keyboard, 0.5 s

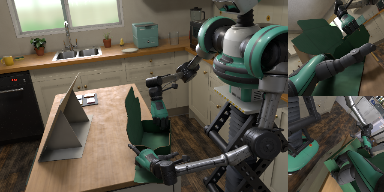R 43 617 1063, -6 98 20, 23 20 -95, 4, tips 18 35 123, 22 56 124, 6 51 123, -10 43 56, -22 42 51. L -43 670 847, -25 82 51, 44 57 -70, 14, tips 123 -13 38, 21 -44 63, 5 -40 64, -17 -145 97, -24 -37 54. Base. Camera 1516, -3 39 92, 100 8 0

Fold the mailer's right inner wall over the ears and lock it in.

R> x4 thumb -1 1 0 middle 1 2 1 L> d28 f2 s5 q4 x1
